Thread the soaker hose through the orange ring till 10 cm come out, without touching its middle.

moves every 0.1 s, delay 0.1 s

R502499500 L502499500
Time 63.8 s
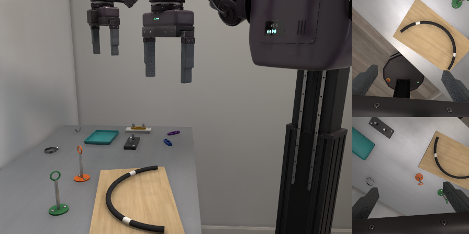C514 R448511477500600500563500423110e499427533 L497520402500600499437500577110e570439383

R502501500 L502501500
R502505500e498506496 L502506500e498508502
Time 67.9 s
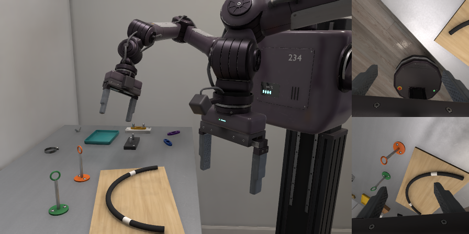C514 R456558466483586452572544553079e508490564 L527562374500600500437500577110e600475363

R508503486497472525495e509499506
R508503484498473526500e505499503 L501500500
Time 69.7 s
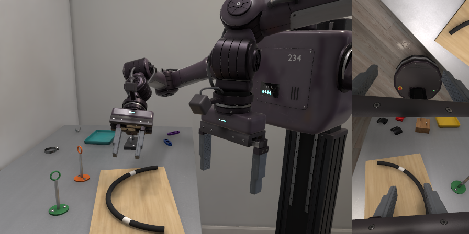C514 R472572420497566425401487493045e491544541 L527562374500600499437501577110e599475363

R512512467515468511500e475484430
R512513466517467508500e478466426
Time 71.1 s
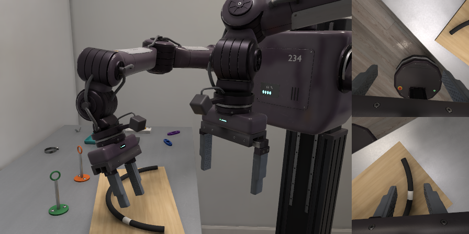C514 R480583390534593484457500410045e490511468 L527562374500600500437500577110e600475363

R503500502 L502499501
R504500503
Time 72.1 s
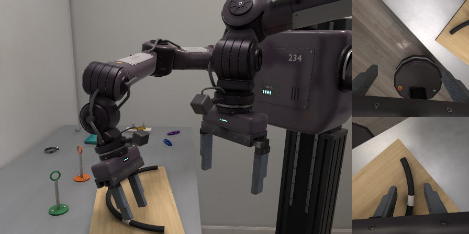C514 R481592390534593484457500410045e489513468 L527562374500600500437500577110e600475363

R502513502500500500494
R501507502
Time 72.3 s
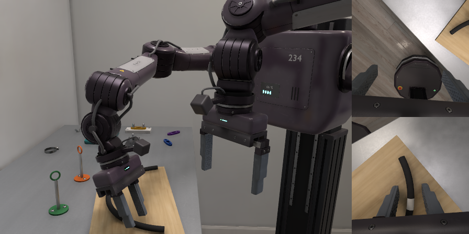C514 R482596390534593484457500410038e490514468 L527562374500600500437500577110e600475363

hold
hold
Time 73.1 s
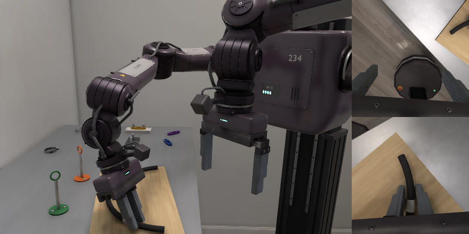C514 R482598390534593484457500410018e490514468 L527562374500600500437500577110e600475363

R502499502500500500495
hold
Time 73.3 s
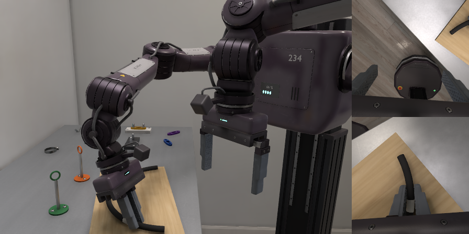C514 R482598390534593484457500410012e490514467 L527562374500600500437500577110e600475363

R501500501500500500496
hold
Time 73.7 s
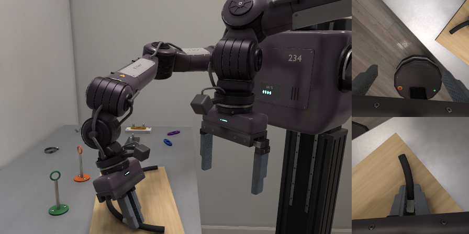C514 R482598390534593484457501410011e490514467 L527562374500600500437500577110e600475363

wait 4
R501487502e500489500
R501474501499501501500e498479505
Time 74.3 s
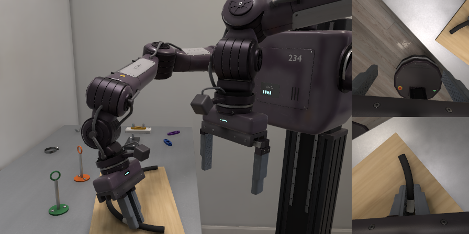C514 R482597390534593484457501410011e490514467 L527562374500600500437500577110e600475363

R498468500499505500500e498476506
R496470499500509499500e500479504
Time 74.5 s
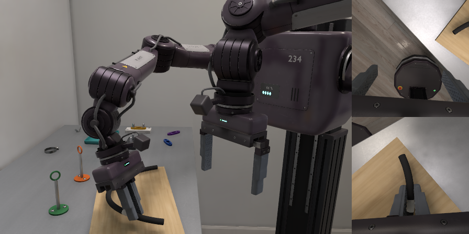C514 R482593390533593484456500410011e489510469 L527562374500600500437500577110e600476363

R492480500500513499500
R489489501500516500500
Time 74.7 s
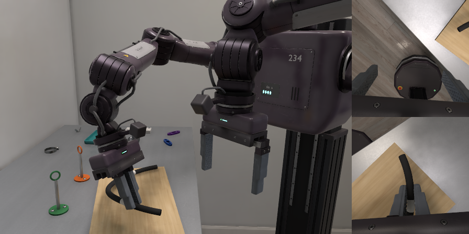C514 R480585389532593480448500415011e489504471 L528562374500600500437500577110e600475363

R488494506499518500500
R489495510499518499500
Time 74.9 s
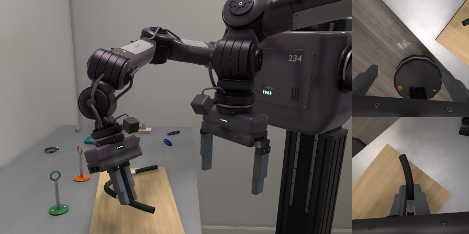C514 R477583389530593476437500422011e487504474 L527562374500600500437500577110e600475363

R490494514499518499500
R490494516499519500500
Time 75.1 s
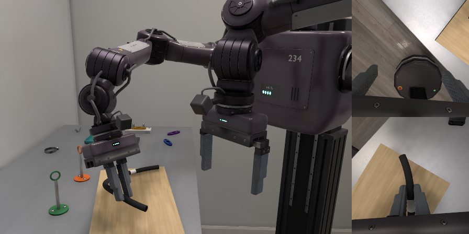C514 R475582392527592472427500432011e484505480 L527562374500600500437500577110e600475363

R490495520499519500500
R490496522500518499500
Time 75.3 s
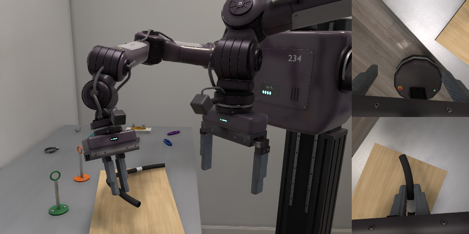C514 R473581394523592468420499440011e481506487 L527562374500600500437500577110e600475363

R490497525500518499500
R491496527499518500500
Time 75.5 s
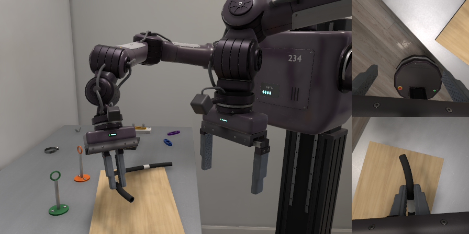C514 R470580400518592464411500455011e479507495 L527562374500600500437500577110e600475363

R491496529499518500500
R491497531499518499500
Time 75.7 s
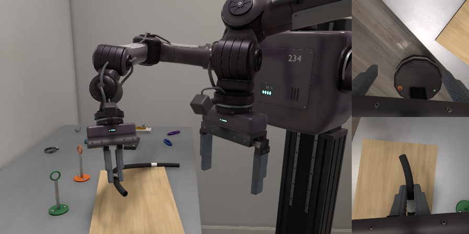C514 R467580406513591461405500468011e478508503 L527562374500600500437500577110e600475363

R491497533499518499500
R491498534500518500500
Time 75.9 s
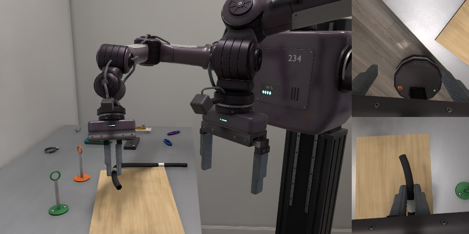C514 R465579413508591459402500482011e478509512 L527562374500600500437500577110e600475363

R491498534500518500500
R492498534500518500500
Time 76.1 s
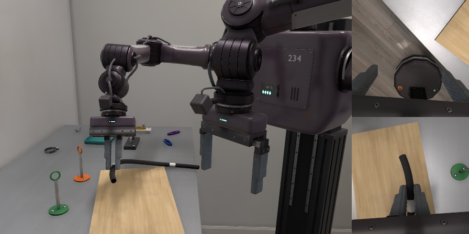C514 R463579421502591458400500496011e479510520 L527562374500600500437500577110e600475363

R492498534500518500500
R492498534499518500500
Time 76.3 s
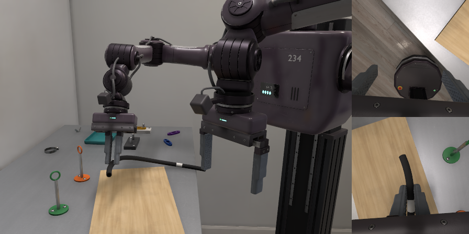C514 R461579429496591458400500510011e480511528 L527562374500600500437500577110e600475363

R492498533499518500500
R492498533500518501500
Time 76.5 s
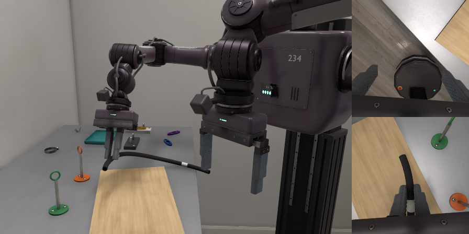C514 R458578436490590458403500524011e483512535 L527562374500600500437500577110e600475363

R492499532500518501500
R493499530499518500500
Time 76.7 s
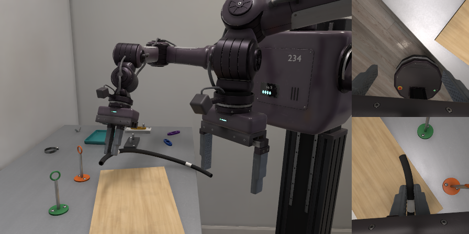C514 R456578443484590460407500537011e485513541 L527562374500600500437500577110e600475363

R493499528499518500500
R492499526500518501500
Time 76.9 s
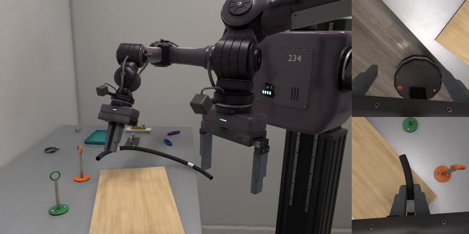C514 R454578450479590461413501550011e488514547 L527562374500600500437500577110e600475363

R492500523500517501500
R493500521500516500500
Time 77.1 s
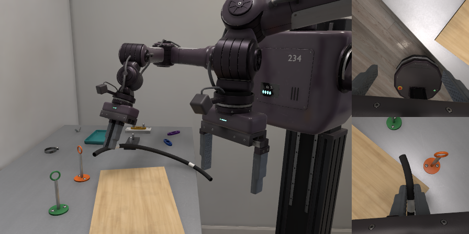C514 R452578456473589465421500561011e491514551 L527562374500600500437500577110e600475363

R494500518500514500500
R494499514500512501500
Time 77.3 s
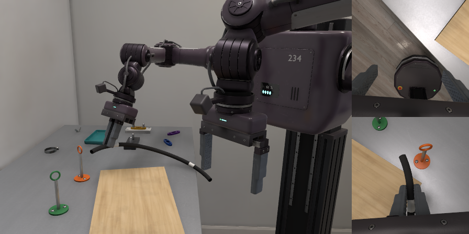C514 R450578460469589468429500570011e492514553 L527562374500600500437500577110e600475363

R494500511500511501500
R494500508500509501500
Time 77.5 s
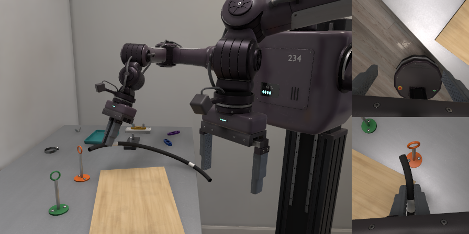C514 R449578463466589471435500576011e493515554 L527562374500600500437500577110e600475363

R492500503500508501500e496497494
R491500499500506500500e495495491
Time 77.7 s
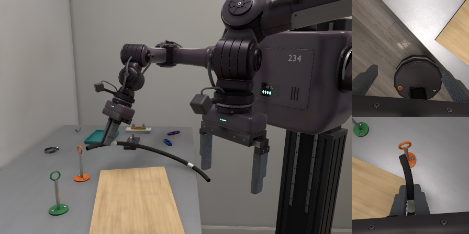C514 R447579465463589473440500580011e493515554 L527562374500600499437500577110e600475363

R494499498500503500500
hold
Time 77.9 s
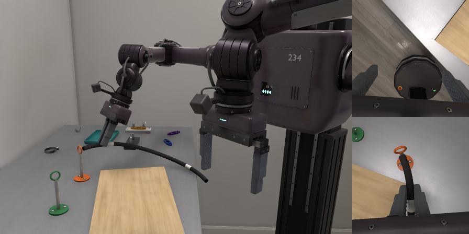C514 R445579464463589474443500582011e492514553 L527562374500600499437500577110e600475363

hold
R502499501
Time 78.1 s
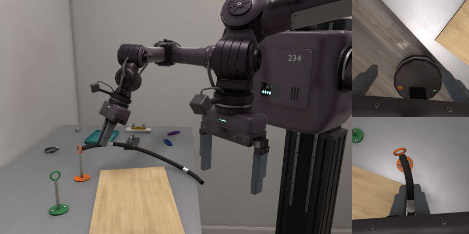C514 R445579464462589474444500583011e492513552 L527562374500600500437500577110e600475363

hold
hold
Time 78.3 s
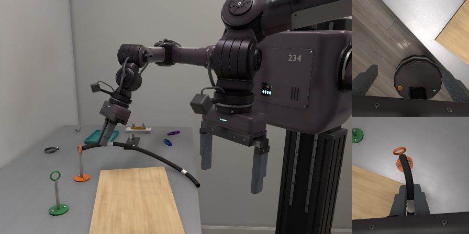C514 R445579464462589474444500583011e492513553 L527562374500600499437500577110e600475363

R500499496500501501500
R498500493499501501500
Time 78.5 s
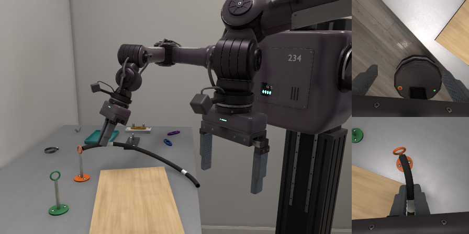C514 R445579464462589474444500583011e492513553 L527562374500600499437500577110e600475363

R496500492499500502500
R495500493499498502500
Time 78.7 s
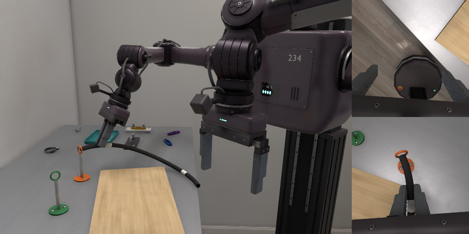C514 R444579462461588474444500583011e491513551 L527562374500600500437500577110e600475363

R495500494498496503500
R494500495497494504500
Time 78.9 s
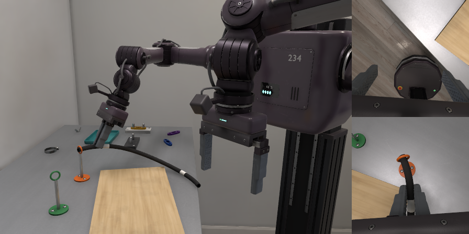C514 R442579461460587472443500582011e491513551 L527562374500600500437500577110e600475363

R493500495496492505500
R492500494495490505500
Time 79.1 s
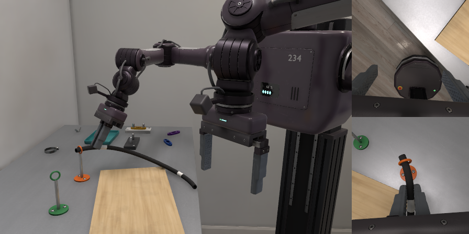C514 R441580459459585468439500579011e491514552 L527562374500600500437500577110e600475363

R492500493495489506500
R492500492494490506500
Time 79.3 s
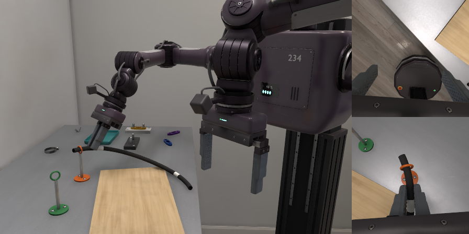C514 R439580458458583463434500575011e493515554 L527562375500600499437500577110e600475363

R493499492494491505500
R494498493495491505500
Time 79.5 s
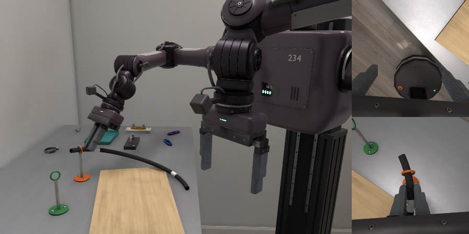C514 R436580456458579455427500569011e494515556 L527562374500600499437500577110e600475363

R496498494496492504500
R497498496496494503500
